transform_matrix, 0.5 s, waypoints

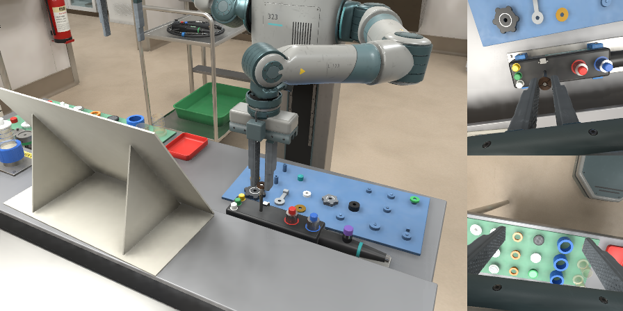R 344 -496 1131, 0 0 -100, 0 100 0, 128. L 739 169 992, 0 0 -100, 2 100 0, 21. Base. Camera 1447 462 1520, -76 -39 -52, -45 89 -1
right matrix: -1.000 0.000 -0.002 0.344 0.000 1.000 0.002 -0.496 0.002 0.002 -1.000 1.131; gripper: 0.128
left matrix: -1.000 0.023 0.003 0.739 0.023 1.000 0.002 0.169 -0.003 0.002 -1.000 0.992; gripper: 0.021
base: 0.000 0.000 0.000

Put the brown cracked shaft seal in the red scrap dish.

right matrix: -1.000 0.000 -0.001 0.344 0.000 1.000 0.001 -0.496 0.001 0.001 -1.000 1.131
left matrix: -1.000 0.023 0.002 0.705 0.023 1.000 0.002 0.118 -0.002 0.002 -1.000 1.026; gripper: 0.000
